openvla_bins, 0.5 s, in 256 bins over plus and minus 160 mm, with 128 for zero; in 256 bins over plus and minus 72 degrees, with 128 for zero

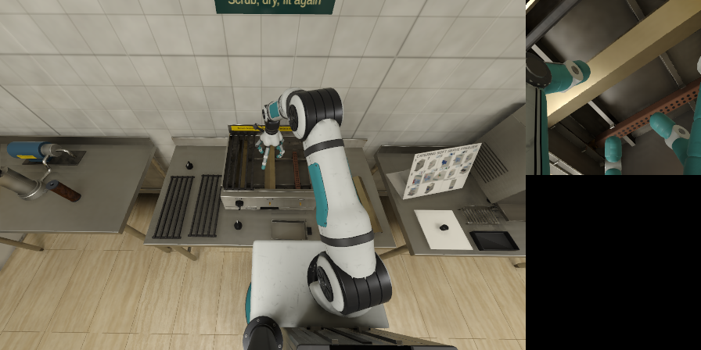R 42 -123 1028, 1 54 84, 100 2 -2, 76, tips 0 -46 146, 112 -36 130, 27 37 147, -27 37 147, -113 -36 129. Base. Camera 1044, 0 -54 -84

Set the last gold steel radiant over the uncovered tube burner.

207 140 99 128 127 127 121 128 128 128 128 128 128 128 128 128 128 128 128 128 128 128 128 128 128
